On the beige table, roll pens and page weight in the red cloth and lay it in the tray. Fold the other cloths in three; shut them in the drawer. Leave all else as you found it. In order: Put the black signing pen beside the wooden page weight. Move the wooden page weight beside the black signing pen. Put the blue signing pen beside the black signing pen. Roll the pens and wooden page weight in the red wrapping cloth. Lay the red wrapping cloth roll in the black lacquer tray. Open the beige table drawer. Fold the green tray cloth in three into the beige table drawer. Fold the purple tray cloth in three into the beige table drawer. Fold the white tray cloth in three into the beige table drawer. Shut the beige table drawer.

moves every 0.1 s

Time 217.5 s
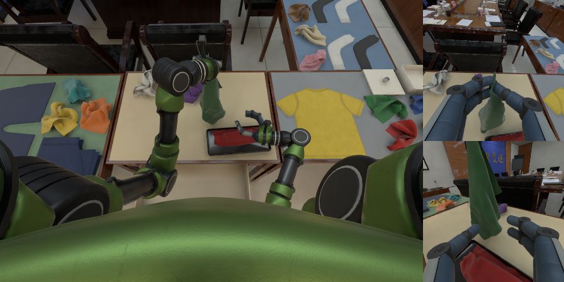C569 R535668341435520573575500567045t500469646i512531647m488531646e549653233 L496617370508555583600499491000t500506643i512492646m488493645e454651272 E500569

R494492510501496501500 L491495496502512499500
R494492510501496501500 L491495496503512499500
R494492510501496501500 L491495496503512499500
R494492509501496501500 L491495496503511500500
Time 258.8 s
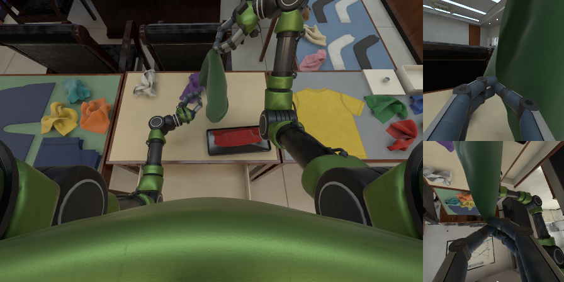C569 R505604372428557462545497411000t500495646i512503648m488503647e554628312 L483674375547500588588500453000t500505645i512498647m488497647e445655249 E500569

Lt500486493
Lm500510495
hold
hold
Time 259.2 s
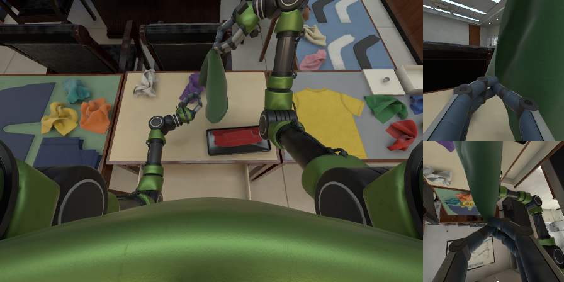C569 R505604372428557462545497411000t500495646i512503648m488503647e554628312 L483674375547500588588500453000t500504645i512499647m488498646e445655249 E500569

hold
hold
hold
hold
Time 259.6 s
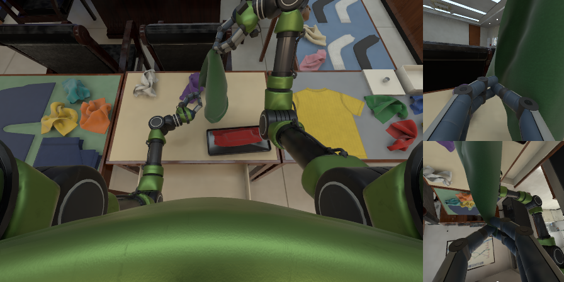C569 R505604372428557462545497411000t500495646i512503648m488503647e554628312 L483674375547500588588500453000t500504645i512499647m488498646e445655249 E500569

hold
Lt500501500i500497499m500498500
hold
Lt500487493i500512494m500510495
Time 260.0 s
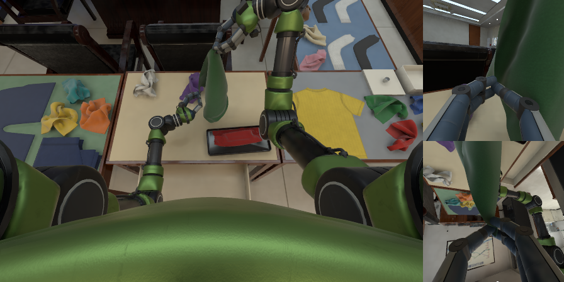C569 R505604372428557462545497411000t500495646i512503648m488503647e554628312 L483674375547500588588500453000t500505645i512496647m488496647e445655249 E500569

Li500514495
Lt500487494
hold
hold
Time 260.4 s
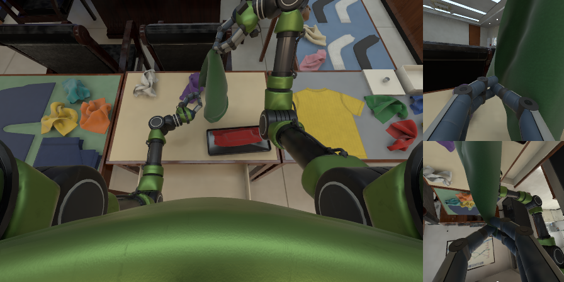C569 R505604372428557462545497411000t500495646i512503648m488503647e554628312 L483674375547500588588500453000t500503645i512499647m488498646e445655249 E500569

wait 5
L499500494501496500500t500492496i500507496m500506497
L498500489501493500500t500507500i500493499m500492500
L497500485500491500500t500523501i500479500m500477501
L497499483500490500500t500524501i500474500m500473501
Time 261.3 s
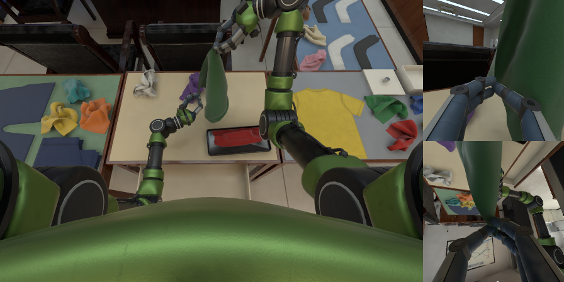C569 R505604372428557461545497411000t500495646i512503648m488503647e554628312 L482674372542500591591500458002t500510645i512492646m488490646e445655244 E500569

L496499483500490500500t500522501i500477501
L497499484500490500500i500486500m500489500
L497499489
L498499493
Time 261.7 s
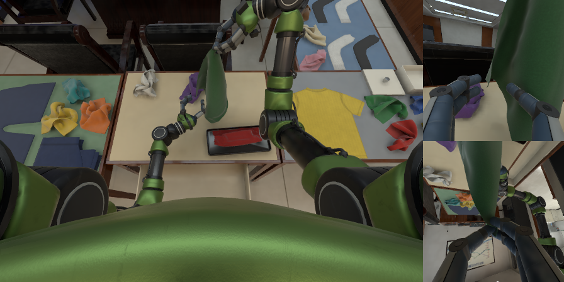C569 R505604372428557462545497411000t500495646i512503648m488503647e554628312 L481674368532500595595500468044t500532646i512470647m488470647e444654236 E500569

hold
hold
hold
hold
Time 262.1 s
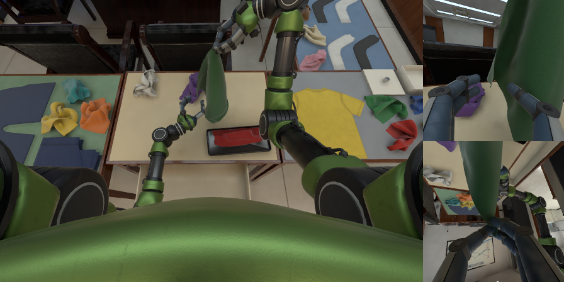C569 R505604372428557462545497411000t500495646i512503648m488503647e554628312 L481674367531500595595500469046t500532646i512469647m488469647e444654235 E500569

hold
hold
hold
hold
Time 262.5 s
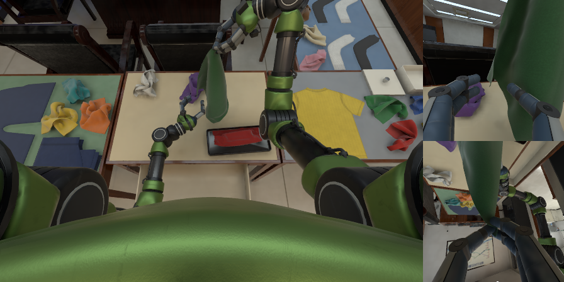C569 R505604372428557462545497411000t500495646i512503648m488503647e554628312 L481674367531500595595500469046t500532646i512469647m488469647e444654235 E500569

hold
hold
hold
hold
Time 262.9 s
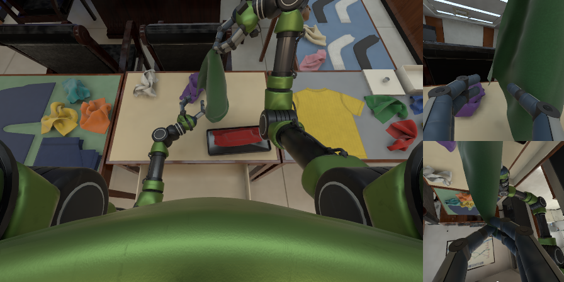C569 R505604372428557462545497411000t500495646i512503648m488503647e554628312 L481674367531500595595500469046t500532646i512469647m488469647e444654235 E500569

hold
hold
hold
hold
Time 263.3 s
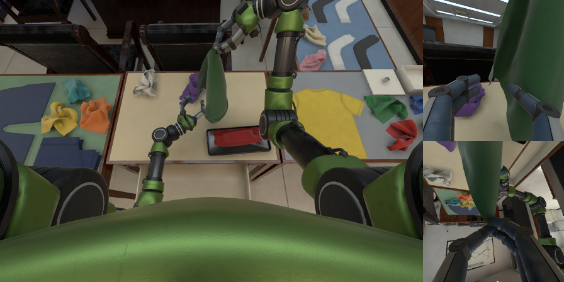C569 R505604372428557462545497411000t500495646i512503648m488503647e554628312 L481674367531500595595500469046t500532646i512469647m488469647e444654235 E500569

hold
hold
hold
hold
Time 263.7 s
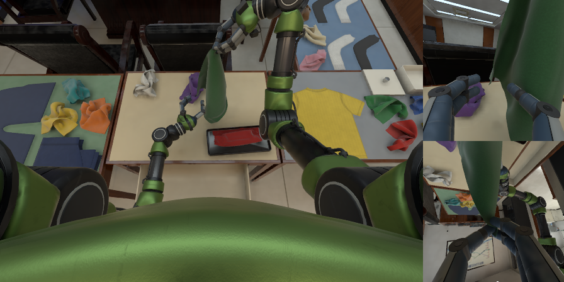C569 R505604372428557462545497411000t500495646i512503648m488503647e554628312 L481674367531500595595500469046t500532646i512469647m488469647e444654235 E500569

hold
hold
L500500500t500499500i500501500m500502500
L500499504500504500500t500497499i500502499m500503499
L499499508500509500500t500492498i500506499m500506499
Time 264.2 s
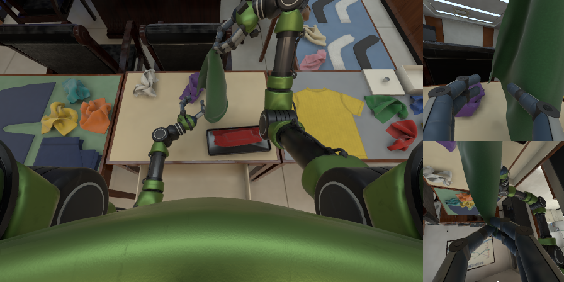C569 R505604372428557462545497411000t500495646i512503648m488503647e554628312 L481674368532500595595500468044t500531646i512470647m488471647e444654236 E500569

L498499512500512500500t500499500i500501500m500501500
L498499514500514500500m500499500
L498499514500514500500
L499498513500514500500
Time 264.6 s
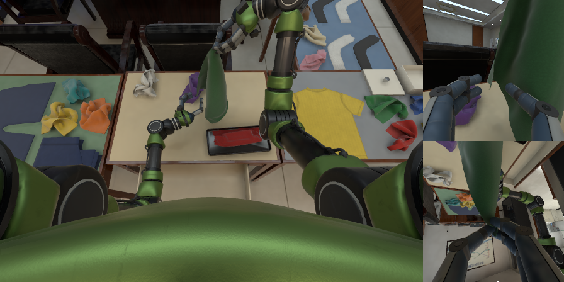C569 R505604372428557462545497411000t500495646i512503648m488503647e554628312 L481674372545500589589500455041t500530645i512471646m488472646e445655246 E500569

L499498509
hold
L500499501500502500500
hold
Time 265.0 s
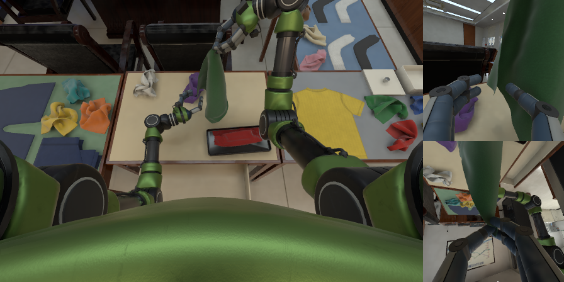C569 R505604372428557462545497411000t500495646i512503648m488503647e554628312 L481674374553500585585500447041t500530646i512471646m488471646e444655252 E500569

hold
hold
hold
L500499503500498500500t500495500i500505500m500505500
L501498506500496500500
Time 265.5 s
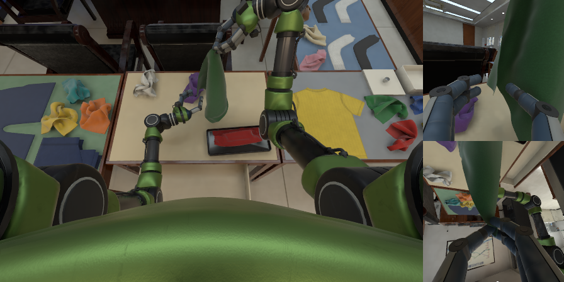C569 R505604372428557462545497411000t500495646i512503648m488503647e554628312 L481674374553500585585500447040t500529646i512472647m488472646e444655252 E500569

L501498509500494500500t500495500i500505500
L501497509500494500500t500496500i500505500m500504500
L501498507t500497499i500502500m500502500
Lt500498500i500502500m500502500
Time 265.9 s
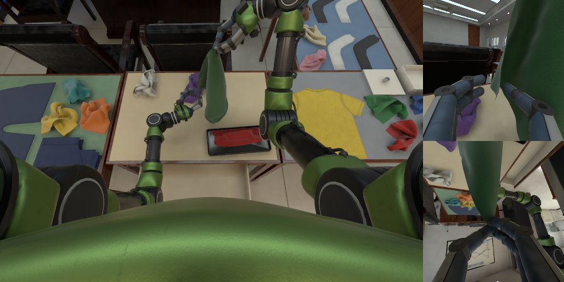C569 R505604372428557462545497411000t500495646i512503648m488503647e554628312 L481673378547500588588500453028t500523645i512478646m488478646e444654252 E500569

Lt500496499i500503499m500503499
Lt500500501i500501500m500501500
Lt500497499i500503499m500502499
Lt500498501i500502501m500502501
Lt500496501i500504501m500503501
